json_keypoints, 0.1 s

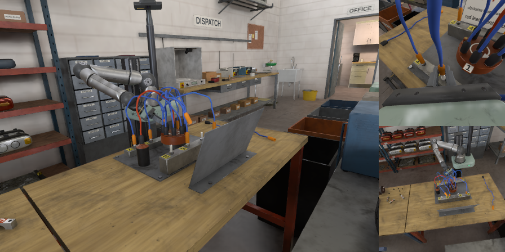R 347 -143 121, 60 52 -61, 66 -75 0, 16. Base. Camera 1258 -888 444, -66 69 -29, 73 68 -5
{"arm": {"points": [275.7, -205.7, 194.0, 335.4, -129.6, 120.8, 359.0, -156.3, 120.9]}, "base": [0.0, 0.0, 0.000]}

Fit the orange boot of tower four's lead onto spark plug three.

{"arm": {"points": [276.3, -206.6, 190.9, 340.8, -136.8, 116.9, 354.0, -151.8, 117.0]}, "base": [0.0, 0.1, 0.000]}
